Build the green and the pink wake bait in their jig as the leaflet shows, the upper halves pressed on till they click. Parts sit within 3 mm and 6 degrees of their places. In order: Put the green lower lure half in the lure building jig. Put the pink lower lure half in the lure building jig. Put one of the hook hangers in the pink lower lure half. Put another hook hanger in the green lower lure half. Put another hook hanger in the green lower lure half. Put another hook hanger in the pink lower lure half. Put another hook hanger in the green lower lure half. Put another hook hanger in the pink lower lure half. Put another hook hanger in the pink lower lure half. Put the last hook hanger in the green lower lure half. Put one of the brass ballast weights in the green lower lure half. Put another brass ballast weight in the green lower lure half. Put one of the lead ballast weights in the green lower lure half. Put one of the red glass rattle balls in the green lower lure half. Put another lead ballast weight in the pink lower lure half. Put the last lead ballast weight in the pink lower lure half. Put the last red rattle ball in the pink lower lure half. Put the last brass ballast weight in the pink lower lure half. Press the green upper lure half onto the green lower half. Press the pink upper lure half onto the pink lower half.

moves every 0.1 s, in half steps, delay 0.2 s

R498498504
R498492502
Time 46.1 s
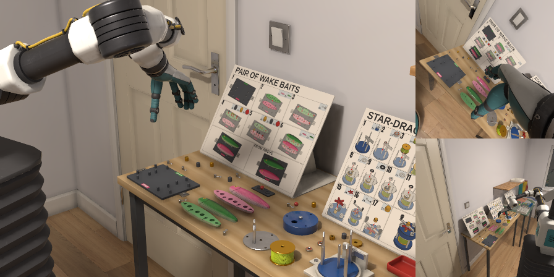C522 R475637635500600500556500583096t515488623i521606624m504606625r487607622l472604602e461563540

R498476502e500490494
R496460502e498464498
R498446504e498446500
R496448504e498454498
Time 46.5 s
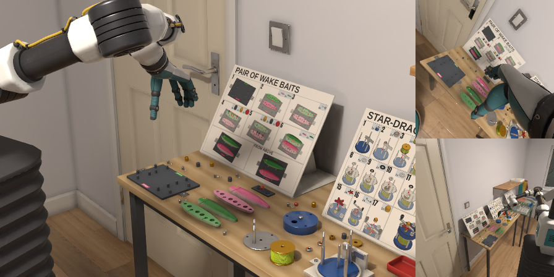C522 R475634635500600500556500583096t515488623i521606624m504606625r487607622l472604602e461562540

R498452504e500462496
R498460502e502466496
R498470502e506464500
R498482504e506476502
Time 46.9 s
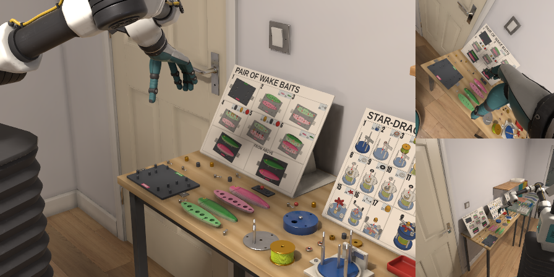C522 R474624636500600500556500583096t515488623i521606624m504606625r487607622l472604602e460549541

hold
hold
hold
hold
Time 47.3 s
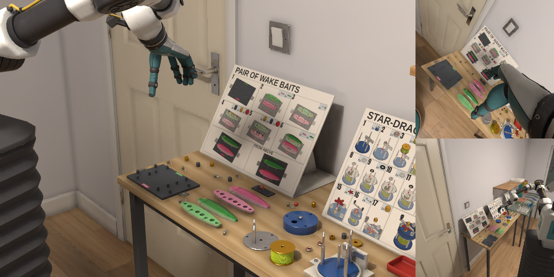C522 R474621636500600500556500583096t515488623i521606624m504606625r487607622l472604602e460542542

hold
Ri499500500m500496500
Ri497500500m500476497r500484501l500495502
Ri496500500m501450480r500456492l502471507
Ri495500500m502446456r502438465l506442491
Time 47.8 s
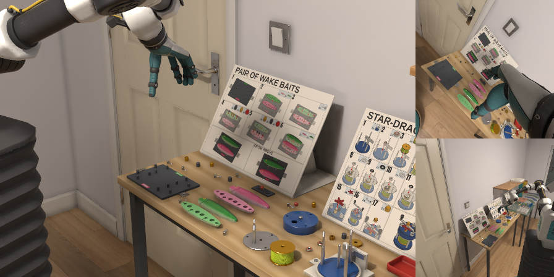C522 R475621636500600500556500583096t515488623i521606624m504605625r487607622l472604602e460543542

Rm502467457r503453448l507442463
Rm501488475r502480458l505469455
Rr501497481l501493468
Rm500499495l500500490
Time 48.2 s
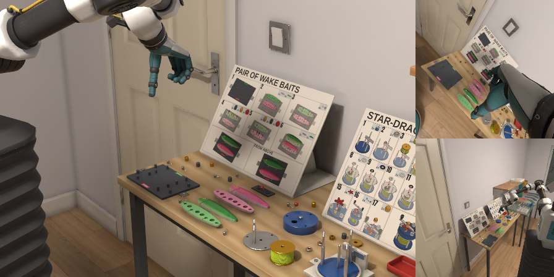C522 R475621636500600500556500583073t515488623i516605624m506546585r489542589l478545593e460543542

Rr500500498l501500498
Rr500500498l501500498
Rr500500498
R496498504r500500498
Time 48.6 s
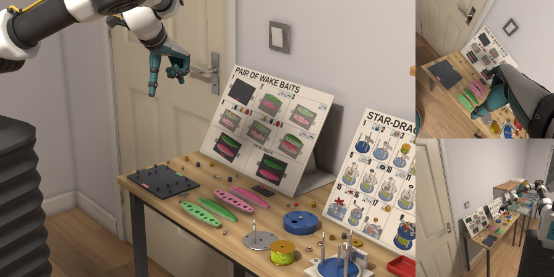C522 R475621636500600500556500583072t515488623i515605624m506544575r490539569l479538563e460543542

R492500505504502504500l500500499
R481500511507506512500r500501499l500501499
R473502516511510521500
R465502520514514527500
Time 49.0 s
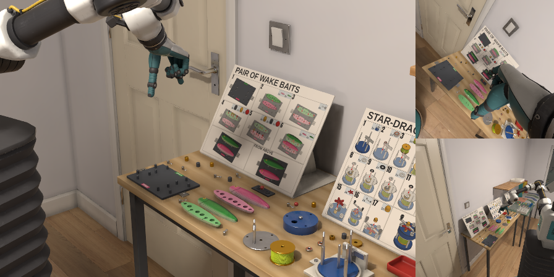C522 R474621636497600502557500582072t515488623i515605624m506544575r490539567l479538560e460543542

R456500525518518535500
R450496531521522543500
R448492535525526552500
R443486539526532560500
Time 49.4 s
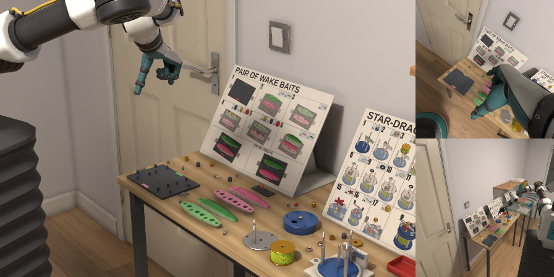C522 R465622640477596514565505576072t515488623i515605624m506544575r490540566l479539560e462547541

R445480541528536568500
R447470543527540576500
R455462541527542582500
R465456540526546590500
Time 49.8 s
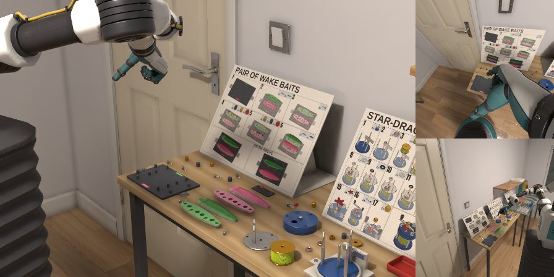C522 R454619648448577537575521563072t515488623i515605624m506544575r490540566l479539560e464556539

R482450539526548596500
R498448534524550604500
R514452529521550610500
R531458522519552615500
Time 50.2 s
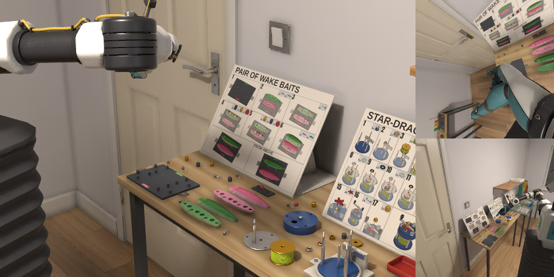C522 R447606658433518572564563544072t515488623i515605624m506544575r490540566l479539560e466569535

R547468515516552621500
R562482506516552627500
R570504496516552629500
R575526489514550633500
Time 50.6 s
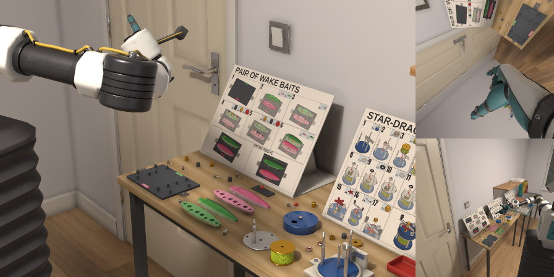C522 R455597662466468589518590539072t515488623i515605624m506544575r490540566l479539560e464585532

R573548483514548635500
R568570476513546637500
R556588471513546637500
R544598467512548631500
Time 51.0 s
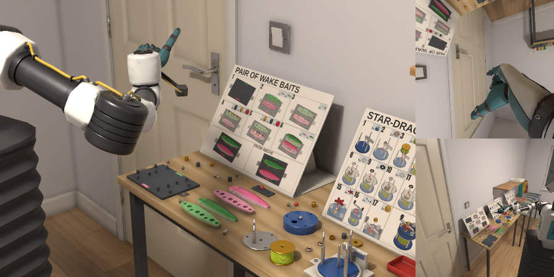C522 R474602659538462584452569553072t515488623i515605624m506544575r490540566l479539560e458603528

R534596466510552623500
R526584466507554605500
R516570467502552588500
R508564468501550580500
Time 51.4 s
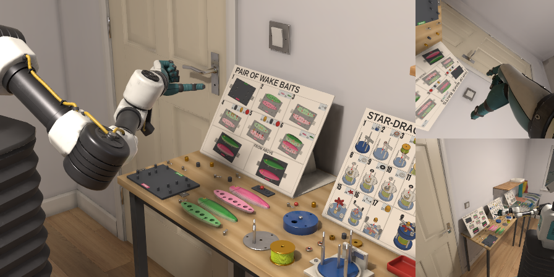C522 R486626649579522557442498581072t515488623i515605624m506544575r490540566l479539560e449619526

R498562470501548574500
R488562469500546570500
R478558471498542564500
R472554472498540560500
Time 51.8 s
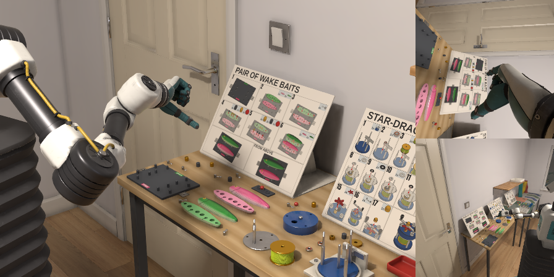C522 R487642641569566530483474595072t515488623i515605624m506544575r490540566l479539560e443627527

R465548476499538556500
R463544478495536552500
R463538480495532546500
R463532482493528542500
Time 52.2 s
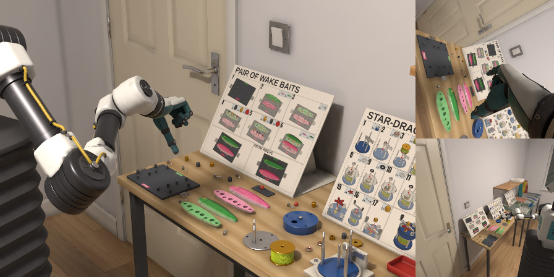C522 R480655634541590514522476595072t515488623i515605624m506544575r490540566l479539560e438633528

R465528484494524536500
R467522486494522530500
R471518490495518524500
R474512492495514520500
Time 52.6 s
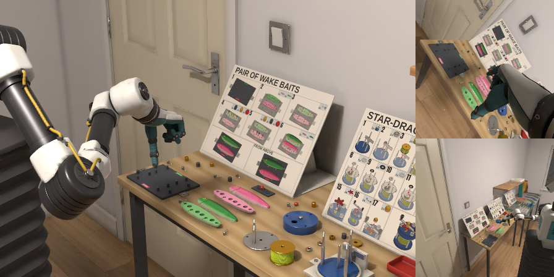C522 R472662629515599504545489588072t515488623i515605624m506544575r490540566l479539560e435637530

R480508495497512516500
R486506497497508512500
R492502501498504506500
hold
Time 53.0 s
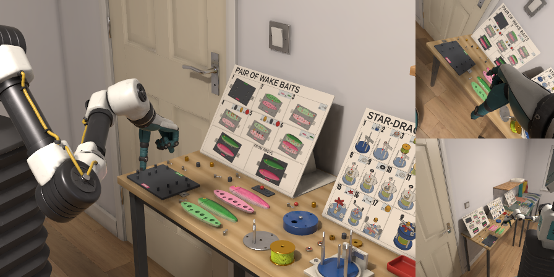C522 R467665626502600501555498583072t515488623i515605624m506544575r490540566l479539560e433639531

R498498504
hold
hold
hold
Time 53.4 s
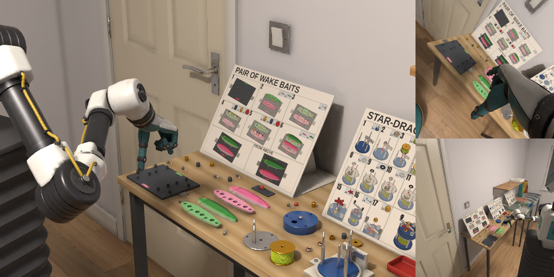C522 R466665626500600500556500583072t515488623i515605624m506544575r490540566l479539560e432640532

hold
R496498506
R496496508
hold
hold
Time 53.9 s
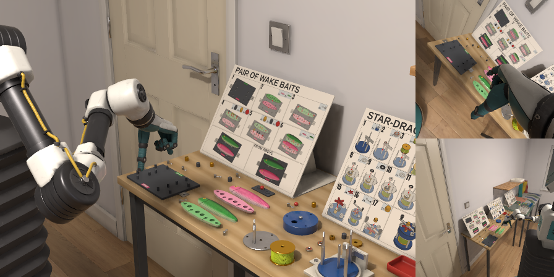C522 R466665626500600500556500583072t515488623i515605624m506544575r490540566l479539560e432640532

hold
R524494501500504500500t500503501i500494502
R550490499500510500500t500512502i500483502
R578494495500514500500t500511501
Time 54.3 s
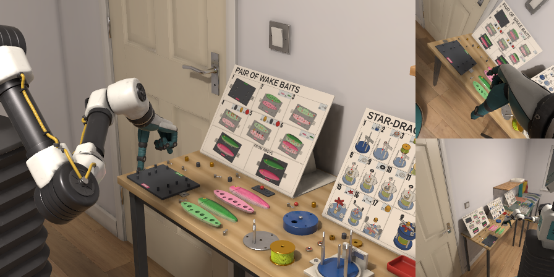C522 R466665627500600500556500583072t515488623i515605624m506544575r490540566l479539560e431641533

R590504496500514500500t500512500i500489500
R590526496500516500500t500509499i500491499
R576550497500516500500t500511500i500490500
R554576499500516500500t500513500i500490500
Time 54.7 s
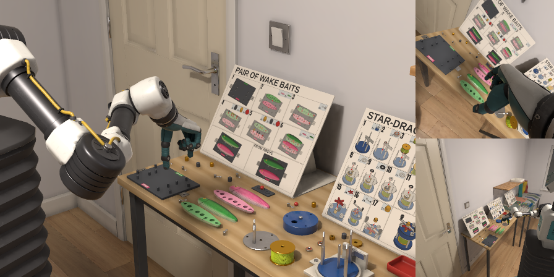C522 R483665625500600500564500577049t515502624i515587626m506544575r490540566l479539560e446625528

R534590500500516498500t500511500i500495500
R516600501500518498500t500504500i500495500
R508600500498516498500t501516497i502481496m500500497r500500497l500500498
R502584500498512498500t500502500i500495500m500500499r500500499l500499500
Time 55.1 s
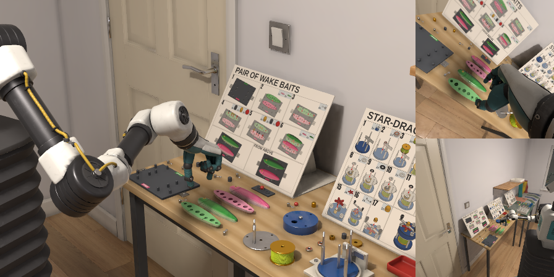C522 R494682624499600500573501569030t515516624i515577626m506544574r490540566l479539560e438639537

R498562500500510498500t500499500i500505500m500500501r500500501l500500501
R498532502l500500501
R498510502i499506500m500500501r500500501
R498498502
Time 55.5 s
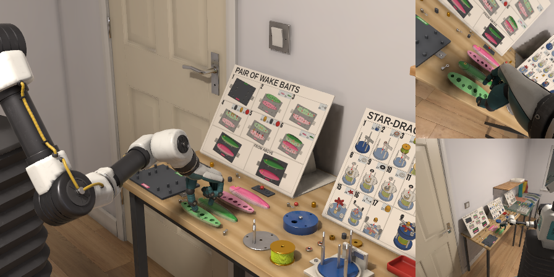C522 R495698624499600500578500562024t515519624i516573625m506544574r490540566l479539560e427650546

hold
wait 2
R498498500
R500496498
R500496500
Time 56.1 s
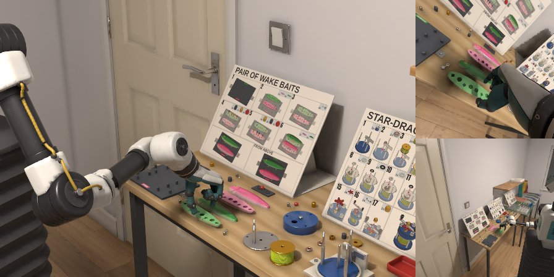C522 R495698624500600500578500562027t515518624i515576625m506544574r490540566l479539560e425651546

hold
hold
hold
R498502506
R495510510
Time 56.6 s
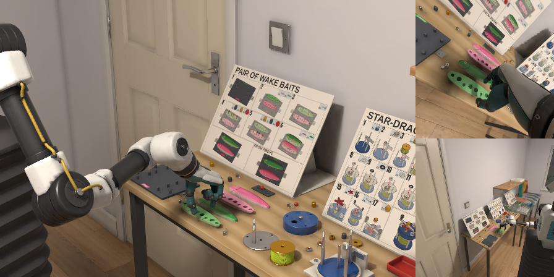C522 R495698624500600500578500562027t515518624i515576625m506544574r490540566l479539560e426651546

R496524508
R498534504
R498528502
R500512502
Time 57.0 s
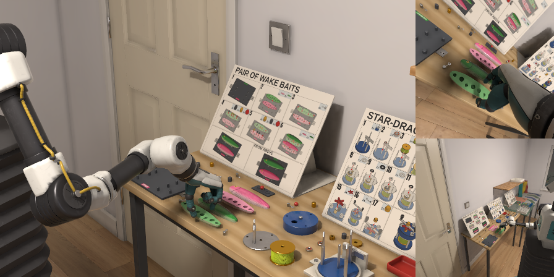C522 R495702625500600500578500562027t515518624i515576625m506544574r490540566l479539560e424653548

R500502500
hold
hold
R498500502
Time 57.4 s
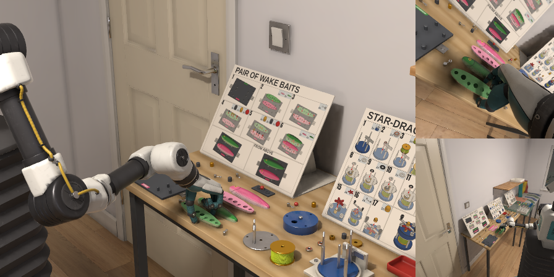C522 R495705625500600500578500562027t515518624i515576625m506544574r490540566l479539560e422654550

R498504502
Ri500500501
hold
Rt500500501
hold
Rt500505500i500494500
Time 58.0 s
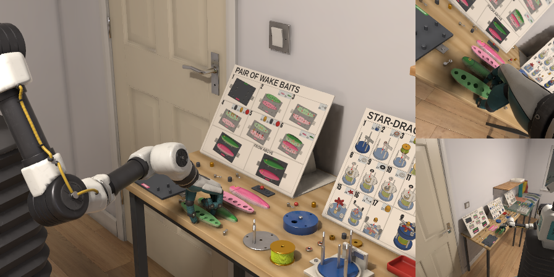C522 R495705625500600500578499562027t515517624i515576626m506544574r490540566l479539560e422654550

R498500500t500505500i500493500
R498496500
Rt500505500i500492500
Rt500504500i501492500
Rt500503500i501494499
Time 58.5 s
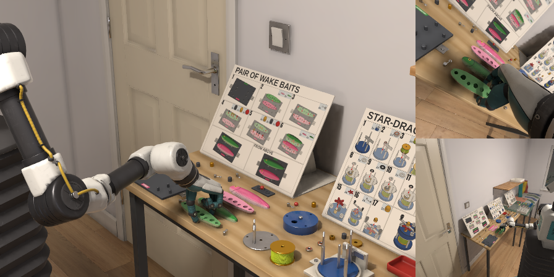C522 R495705625500600500578500562020t515522625i515571626m506544574r490540566l479539560e423654550

Rt501509498i502489497m500500498r500500498l500500498
Rt501517496i502484495m500500497r500500497
Rt501519495i502483495m500500497r500500497l501500497
Rt501520495i502482495m500500497r500500497
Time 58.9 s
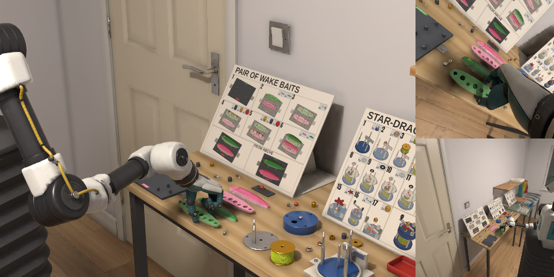C522 R495705625500600500578500562018t515522625i515567626m506544574r490540566l479539559e422654550

R498492502m500500497r500500497l501501497
R498474502t502519495m500500497r500500497
R500456502m500500497r500500497l500500498
R500450500i503481494m500500497r500500497l500500498
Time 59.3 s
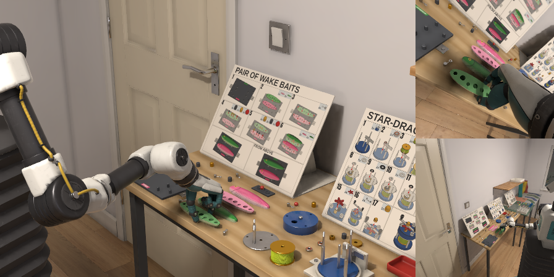C522 R495705625500600500578500562017t515524624i515567626m506544570r490540562l479539556e423654550

R498456500
R498472502m500500497r500501498l500501498
R498488502
hold
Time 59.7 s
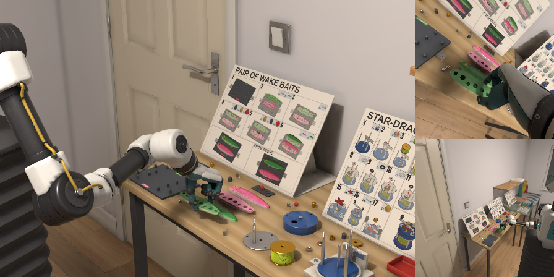C522 R495696625500600500578500562016t515524624i515567626m506544566r491540559l479540553e426651547

Rt502518495m500501498r499501499l500501499
B500500501
B497501509
Rr500502499 B492502524
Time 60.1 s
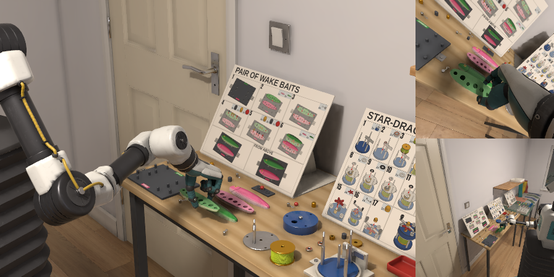C522 R495695625500600500578500562017t515524624i515567626m506544564r490541557l479541552e426651546

B486503541
B481504555
B477504565
B475504569
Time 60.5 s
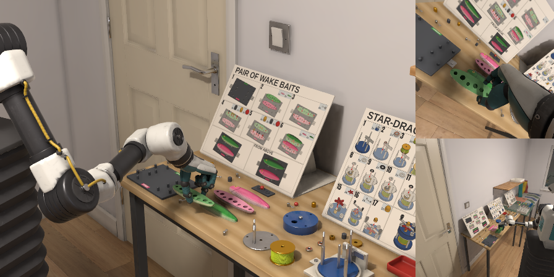C522 R489695634500600500573500568017t515524624i515567626m506545562r490543556l478542551e427651549

B476504568
B479504563
B482504553
B487503537
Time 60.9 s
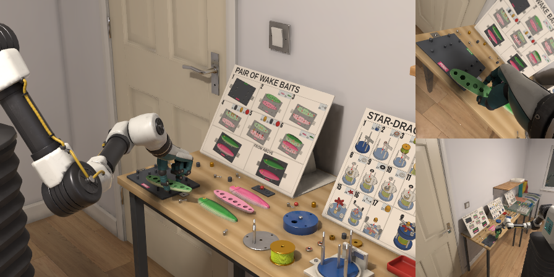C522 R472694652500600500558500581017t516524624i515567626m506545562r490543556l478542551e428651557

B493501520
hold
hold
hold
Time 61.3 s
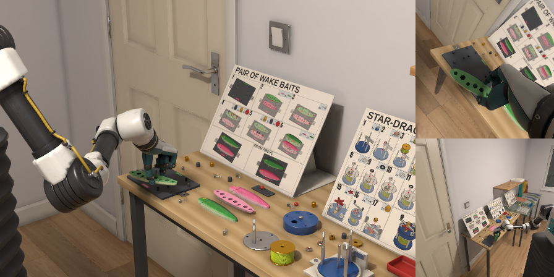C522 R463694659500600500550500587017t516524624i515567626m506545562r490543556l478542551e428651561

hold
hold
R505492518500508500500
R516490539500518500500
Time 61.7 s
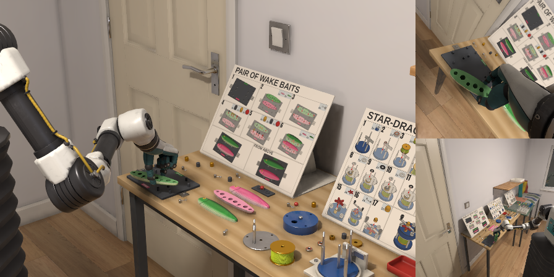C522 R464695660500600500550500586017t516524624i515567626m506545562r490543556l478542551e429651561

R524492564500528500500
R527496576500532500500
R529500582500534498500
R527504576500532498500
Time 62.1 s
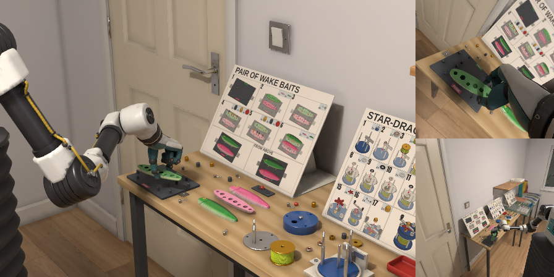C522 R467694666500600500560500580017t516524624i515567626m506545562r490543556l478542551e425654572

R517518553500526498500
R506526526500518498500
R500520506
hold
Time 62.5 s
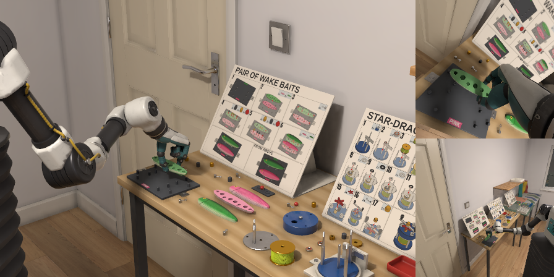C522 R472697682500600500577500564017t516524624i515567626m506545562r490543556l478542551e419654593

R500498498
hold
R498496500
hold
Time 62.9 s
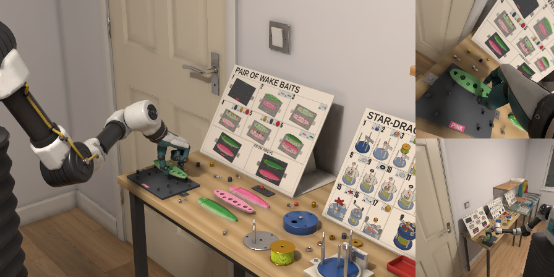C522 R473699683500600500578500562017t516524624i515567626m506545562r490543556l478542551e417654595

hold
R502498500502500500500
R504500502504500502500
R504502500
R500504500
